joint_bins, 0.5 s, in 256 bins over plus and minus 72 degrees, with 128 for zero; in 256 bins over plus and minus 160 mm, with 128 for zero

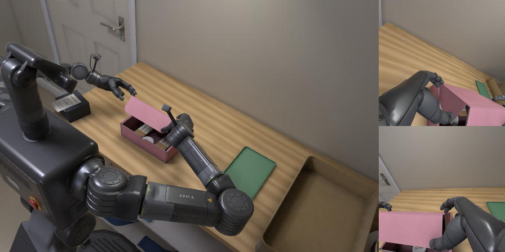R joints 75 59 -82 127 39 -46 108, 457 -92 1045, 13 69 -71, 99 -15 4, 75, tips 15 1 125, 24 91 125, 6 91 125, -10 40 66, -21 39 60. L joints 66 68 -78 107 104 -26 64, 486 178 1024, -2 -93 -38, -93 -12 35, 73, tips 15 -3 125, 24 -90 126, 6 -91 126, -10 -40 66, -22 -39 59. Torso joints 340. Base. Camera -250 -589 1893, 62 36 -70, 58 -81 9

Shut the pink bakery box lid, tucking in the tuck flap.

157 75 115 92 177 92 76 192 128 128 128 128 128 129 128 128 128 128 128 128 128 128 128 129 99 150 81 150 77 29 192 128 128 128 128 128 128 128 128 128 128 128 128 128 128 128 129 128 128 128
